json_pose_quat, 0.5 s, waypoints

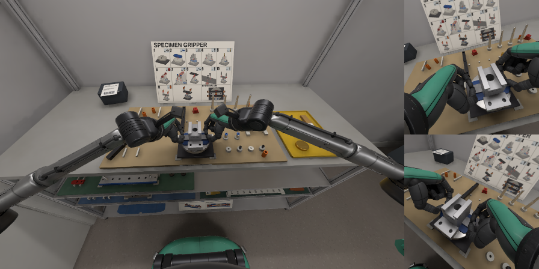R 478 -41 72, -11 44 -89, 97 24 1, 0, tips 18 36 107, 19 56 108, 7 45 62, -10 42 56, -22 42 51. L 479 48 72, 6 -44 -89, -99 -11 -1, 0, tips 19 -37 107, 19 -55 108, 6 -45 62, -10 -42 56, -22 -42 51. Base. Head -3 40. Camera 146 -4 456, 67 -4 -74, -5 -100 1
{"right": {"position": [0.478, -0.041, 0.072], "rotation": [0.183, -0.599, -0.766, -0.146], "gripper": 0.000, "thumb": [0.018, 0.036, 0.107], "index": [0.019, 0.056, 0.108], "middle": [0.007, 0.045, 0.062], "ring": [-0.010, 0.042, 0.056], "little": [-0.022, 0.042, 0.051]}, "left": {"position": [0.479, 0.048, 0.072], "rotation": [0.151, 0.723, -0.651, 0.174], "gripper": 0.000, "thumb": [0.019, -0.037, 0.107], "index": [0.019, -0.055, 0.108], "middle": [0.006, -0.045, 0.062], "ring": [-0.010, -0.042, 0.056], "little": [-0.022, -0.042, 0.051]}, "base": [0.000, 0.000, 0.000], "head": [-0.052, 0.696]}

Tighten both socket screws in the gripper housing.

{"right": {"position": [0.479, -0.040, 0.069], "rotation": [0.166, -0.676, -0.698, -0.166], "thumb": [0.021, 0.061, 0.089], "index": [0.024, 0.034, 0.091], "middle": [0.007, 0.044, 0.063], "ring": [-0.010, 0.042, 0.057], "little": [-0.021, 0.042, 0.051]}, "left": {"position": [0.478, 0.045, 0.070], "rotation": [0.168, 0.648, -0.726, 0.157], "thumb": [0.021, -0.060, 0.089], "index": [0.024, -0.033, 0.090], "middle": [0.006, -0.044, 0.063], "little": [-0.022, -0.042, 0.050]}}
